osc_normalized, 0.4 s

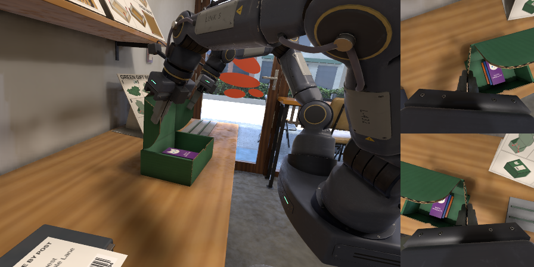R 522 -130 1000, 44 11 -89, 26 -97 1, 2. L 551 122 999, 41 -21 -89, -47 -88 -1, 2. Base. Camera 355 634 1125, 15 -95 -28, -98 -18 9

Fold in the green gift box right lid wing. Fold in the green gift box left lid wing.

[0.100, 0.074, -0.017, 0.008, -0.073, -0.418, 0.99, 0.088, -0.098, -0.017, -0.035, -0.063, 0.427, 1.00, 0.000, 0.000, 0.000]
